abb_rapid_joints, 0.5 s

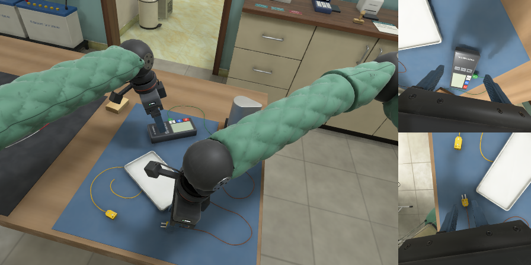R joints 101 18 -97 121 87 -70 38, 552 171 50, 10 24 -97, 92 -39 0, 32. L joints 103 38 -103 91 110 -73 -41, 858 126 77, 0 -26 -97, 100 -2 0, 90. Torso joints 542. Camera 301 266 592, 63 -33 -70, -36 -93 11
T_ROB_R: MoveAbsJ [100.6,17.7,-96.7,121.1,87.3,-69.8,37.6], vmax, fine, tool0;
T_ROB_R: g_MoveTo 31.7;
T_ROB_L: MoveAbsJ [103.3,37.9,-103.2,91.2,109.7,-73.2,-41.2], vmax, fine, tool0;
T_ROB_L: g_MoveTo 90.0;
Set_torso [542.5];

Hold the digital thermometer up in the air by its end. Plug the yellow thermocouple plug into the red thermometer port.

T_ROB_R: MoveAbsJ [100.0,17.7,-97.2,121.1,86.4,-69.6,38.3], vmax, fine, tool0;
T_ROB_R: g_MoveTo 25.7;
T_ROB_L: MoveAbsJ [102.9,37.8,-103.2,91.4,109.3,-72.8,-41.0], vmax, fine, tool0;
